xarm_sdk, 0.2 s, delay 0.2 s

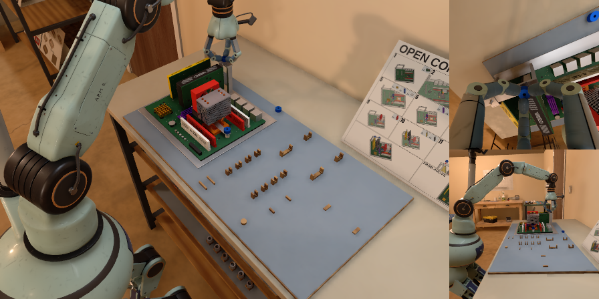R 563 198 128, 1 0 -100, -80 -59 -1, 15, tips 0 -15 132, 13 8 132, -14 7 132. Base. Camera -37 -581 726, 42 56 -71, 78 -63 -4
arm.set_servo_cartesian([563.3, 197.8, 128.1, -179.6, 0.0, -53.6])
arm.set_gripper_position(91)
arm.move_thumb(0.0, -15.2, 131.8)
arm.move_index(13.3, 8.1, 131.7)
arm.move_middle(-14.4, 7.4, 132.2)
base.move(0.0, 0.0, 0.0)

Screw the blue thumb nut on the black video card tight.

arm.set_servo_cartesian([563.3, 198.0, 128.3, -179.6, 0.0, -14.6])
arm.set_gripper_position(141)
arm.move_thumb(0.0, -18.8, 131.8)
arm.move_index(16.8, 10.2, 131.7)
arm.move_middle(-17.8, 9.4, 132.3)
base.move(0.0, 0.2, 0.0)
